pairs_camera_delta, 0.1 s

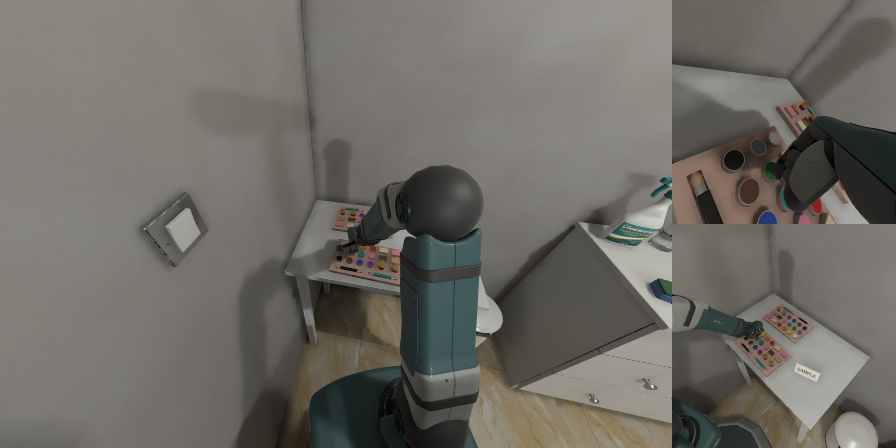R 64 97 860, -1 72 70, -14 -69 71, 0, tips 21 44 80, 18 42 122, 7 43 75. Base. Camera 687, 0 -73 -68

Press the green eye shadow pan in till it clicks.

position x=+2 y=-2 z=-10 rotation rx=-1.2 ry=+0.1 rz=-0.4 thumb thumb_x=+0 thumb_y=+0 thumb_z=+1 index index_x=-2 index_y=+11 index_z=+4 middle middle_x=+0 middle_y=+0 middle_z=+0 | base forward=+0 left=+0 turn_left=+0.1
